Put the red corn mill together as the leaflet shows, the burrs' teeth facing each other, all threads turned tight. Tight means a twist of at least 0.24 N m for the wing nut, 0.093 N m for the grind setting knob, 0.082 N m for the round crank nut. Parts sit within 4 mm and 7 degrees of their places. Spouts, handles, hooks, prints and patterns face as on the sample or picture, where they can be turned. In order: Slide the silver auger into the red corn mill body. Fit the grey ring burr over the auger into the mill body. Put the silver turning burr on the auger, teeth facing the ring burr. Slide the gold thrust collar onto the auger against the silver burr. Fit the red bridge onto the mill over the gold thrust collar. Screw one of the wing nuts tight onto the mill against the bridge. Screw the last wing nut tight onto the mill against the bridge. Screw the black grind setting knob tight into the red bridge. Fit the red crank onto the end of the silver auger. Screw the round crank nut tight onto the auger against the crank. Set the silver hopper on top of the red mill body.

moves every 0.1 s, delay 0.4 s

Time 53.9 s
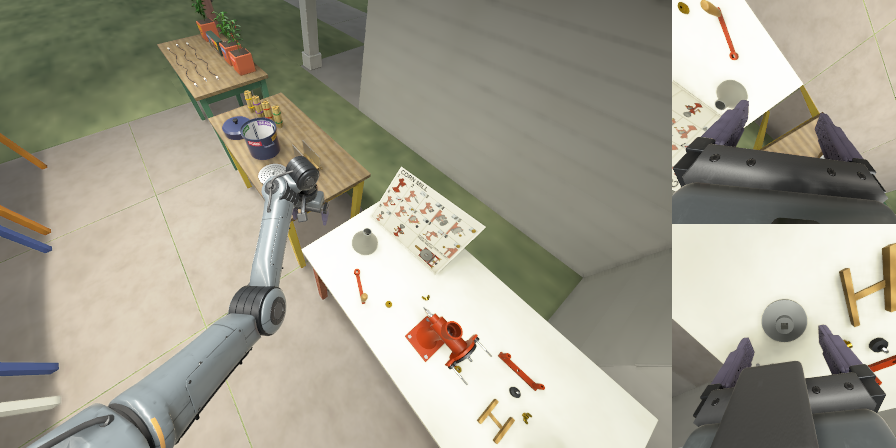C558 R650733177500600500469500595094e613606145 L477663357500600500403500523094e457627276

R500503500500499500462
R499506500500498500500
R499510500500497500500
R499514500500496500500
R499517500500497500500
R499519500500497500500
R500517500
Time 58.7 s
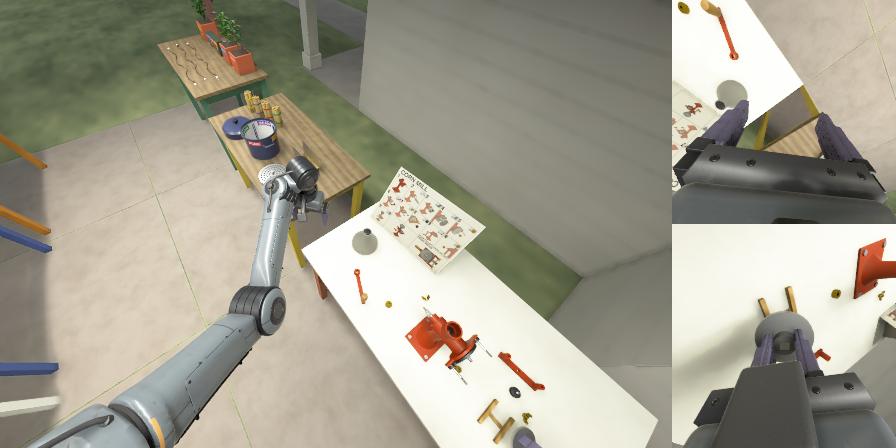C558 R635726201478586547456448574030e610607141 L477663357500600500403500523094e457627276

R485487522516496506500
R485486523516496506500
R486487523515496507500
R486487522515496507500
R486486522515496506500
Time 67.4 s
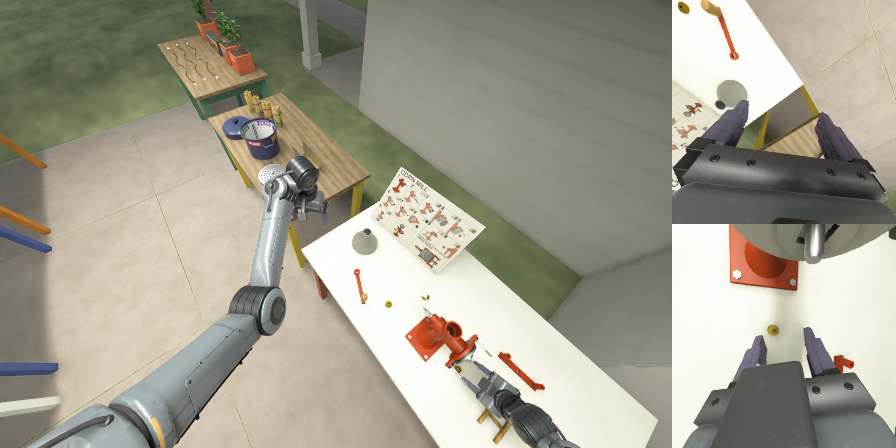C558 R612729244493589545566470569054e582639150 L477663357500600500403500523094e457628276

R499507500488508504500
R499505500491506503500
R498503500494504502500e499505514
R499502500496503501500
hold
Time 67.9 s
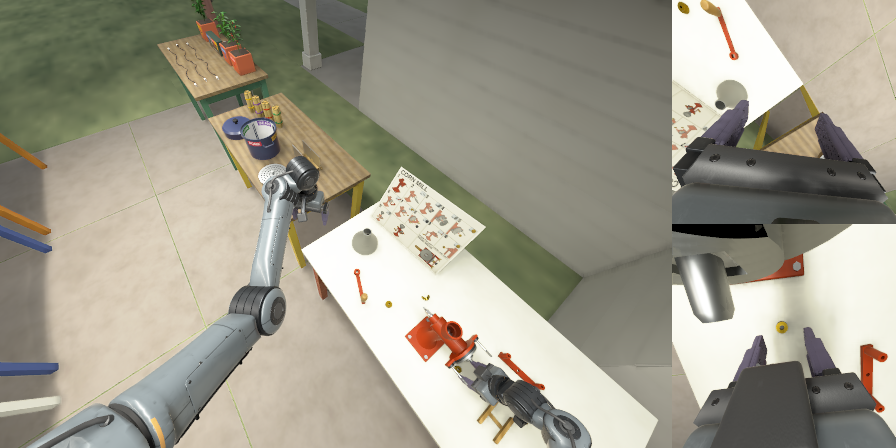C558 R612733244490597523579493561054e586643162 L477663357500600500403500523094e457627276

R500500500
hold
hold
hold
R500503501501500501491
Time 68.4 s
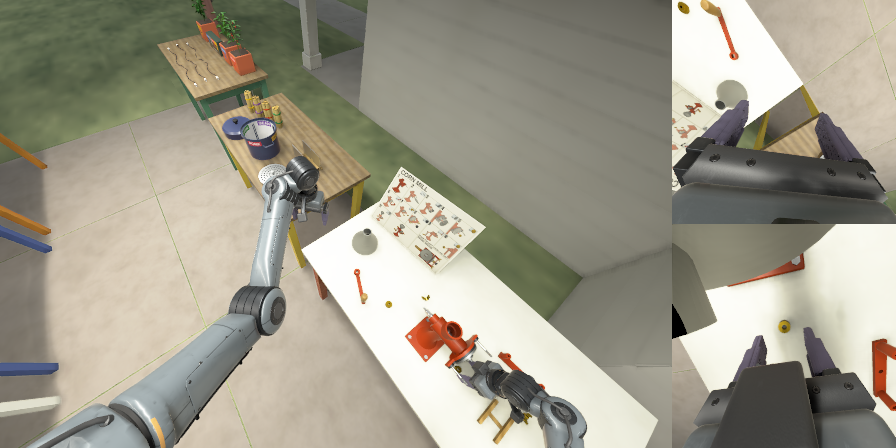C558 R611734244489598516583500556054e586645168 L477663357500600500403500523094e457628276

R499508502
R498513503500499500500
R497517504
R497519504501500500500
R497520503
R498516502
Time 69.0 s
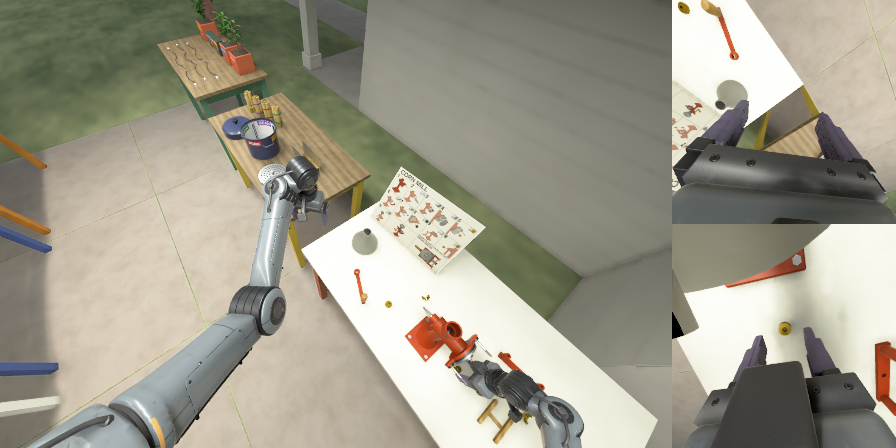C558 R611737244488598516583500556054e586645169 L477663357500600500403500523094e457627276

R499511503
R499507502
R499504500
R500501500
hold
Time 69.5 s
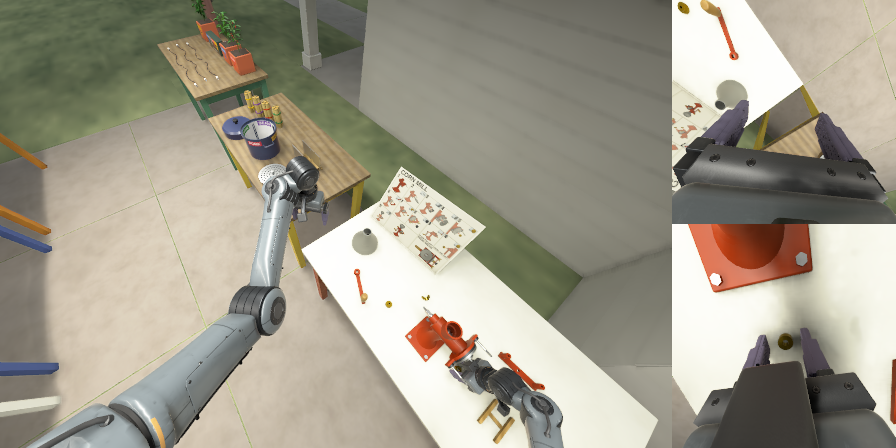C558 R610746246488598517582500557045e586646173 L477663357500600500403500523094e457627276

hold
R500500500500500500460
R500500500500500500460
R500500500500500500460
R500500500500500500460
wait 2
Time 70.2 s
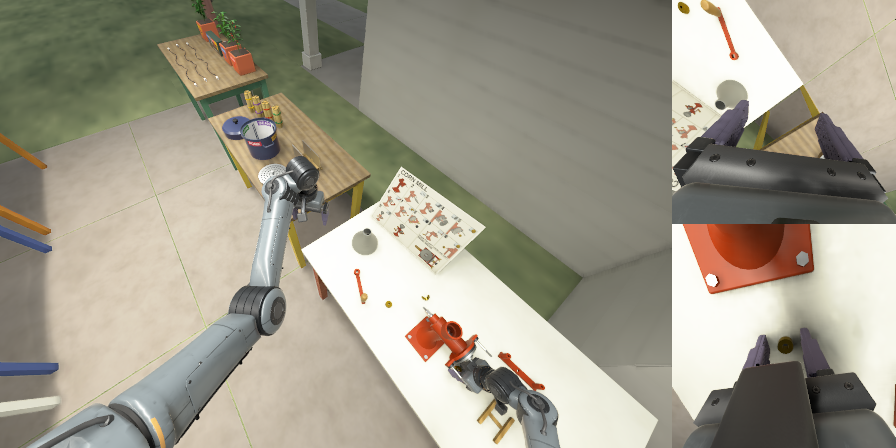C558 R609748247488598517582500557045e586646174 L477663357500600500403500523094e457627276

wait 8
R500499500
R500496500
R500491500
R501484500
R501480499503499501500
R501479498506497502500
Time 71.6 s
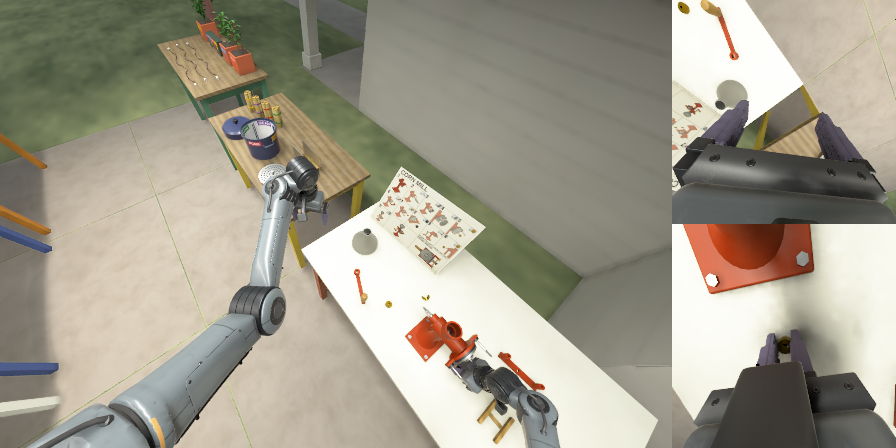C558 R609748247488598517582500557020e586646174 L477663357500600500403500523094e457627276

R502483496509496503500
R503488496513495503500
R503493495515494504500
R503495495516494504500e497497487
R503495496516494504500
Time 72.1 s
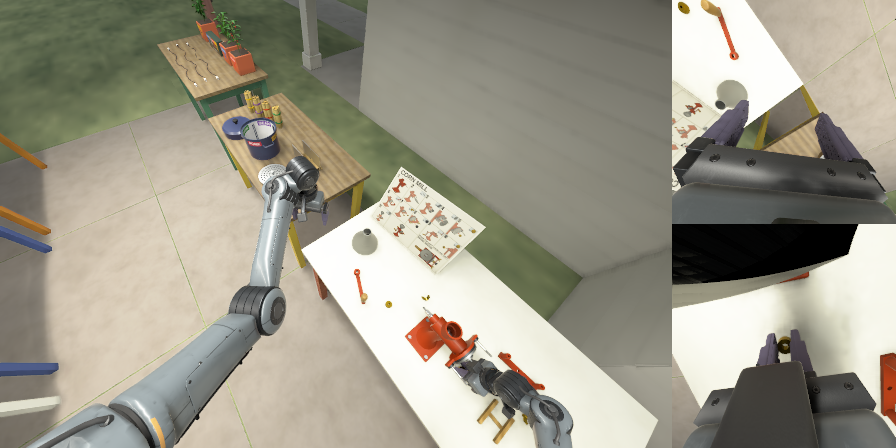C558 R610739246487597521581498558020e586645169 L477663357500600500403500523094e457627276

R502494496517494504500
R503493496517493504500
R502492496516493504500
R501490497516494504500
R500489498516494504500
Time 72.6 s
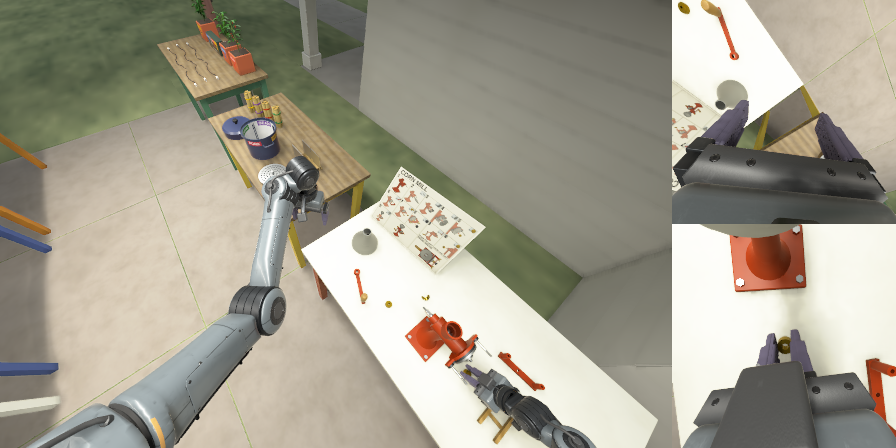C558 R611735244477587545575487565020e585642161 L477663357500600500403500523094e457627276

R500489498516494504500
R499488499517494504500
R499487498517493504500
R498486499516493504500
R498484500516494504500e525489521
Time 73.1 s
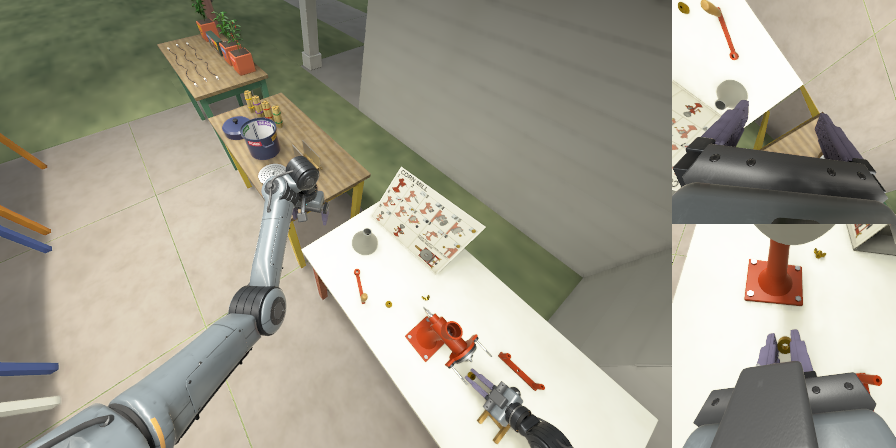C558 R612730242464567565568471567020e589640160 L477663357500600500403500523094e457627276

R497483500516494504500e527487525
R499483499516494504500e526487529
R500482501516494504500e522488527
R499481500516494504500
R496480499516494504500
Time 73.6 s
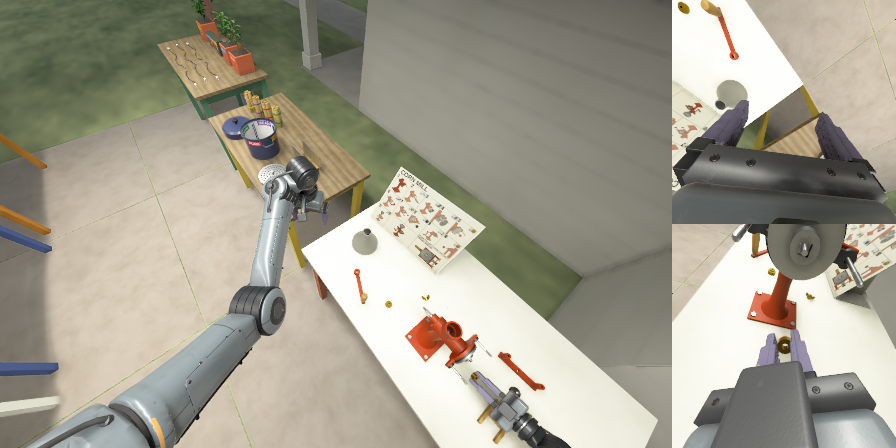C558 R611723241452541577563455563020e600636169 L477663357500600500403500523094e457627276

R494480499516493504500
R494479500516493504500
R494478501516494505500
R492480503514495504500
R491485507511496503500
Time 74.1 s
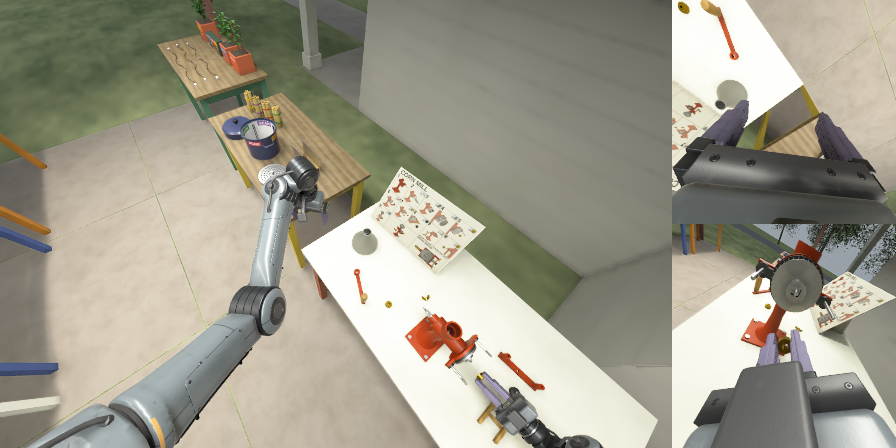C558 R610713241441514579559441554020e610631180 L477663357500600500403500523094e457628276

R491489510508497502500
R492493510505498501500
R494497508
R496500505
hold
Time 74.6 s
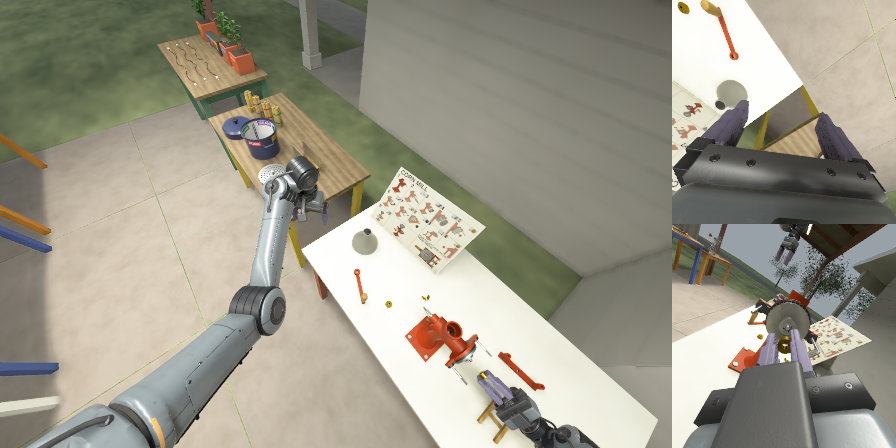C558 R607702243432489573558431544020e612630184 L477663357500600500403500523094e457627276

hold
R500500500
hold
hold
R498500502
